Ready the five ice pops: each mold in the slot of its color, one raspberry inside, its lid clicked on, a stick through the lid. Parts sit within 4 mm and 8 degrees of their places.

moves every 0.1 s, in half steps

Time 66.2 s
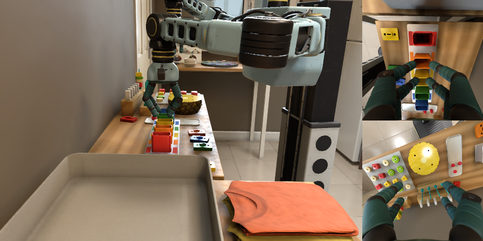C518 R492528587500600500462500407073t519456631i519546631m481546631r481454631e541495641 L489555459500600500400500500023t519520631i519480631m481485630r481515629e542506404

R489588414497596500500t500511500i500489500m500489500r500511500 L502430367i500499500m500495501r500505501
R489596412499596502500t500512500i500489500m500489500r500511500e442478471 L501438356t500501500r500504501
R489602412499596502500t500512500i500488500m500488500r500512500 L501446351
R489608412496598502500t500511500i500488500m500488500r500512500 L502456354r500502501
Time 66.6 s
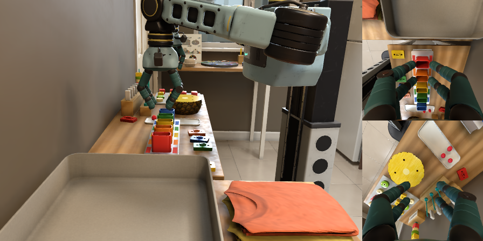C518 R490543573500600501419501441046t519471631i519533632m481533632r481467632e532490636 L488544437500600501400500500025t519521631i519480631m481481631r481520630e553503398

R488610413496598502500t500506500i500489500m500489500r500511500 L501466361m500499500
R490608417496598502500t500503500i500494500m500494500r500506500 L503482382
R491604426498596503500t500504499i500496499m500496499r500504499e421510438 L503494410
R492600434498594503500t500501500 L502502444
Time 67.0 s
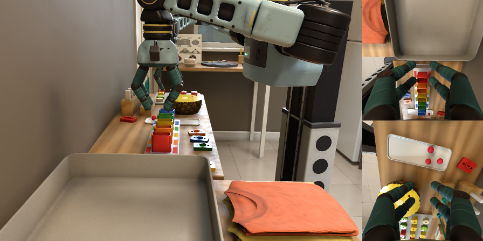C518 R488561559500600501400500492029t519478631i519524631m481524631r481476631e519488627 L489540416500600501400500500025t519521631i519479631m481480631r481521631e560503395

R494596445496588502500i500499500r500501500
R494588458496570502500
R497576470497548500500
R499550484
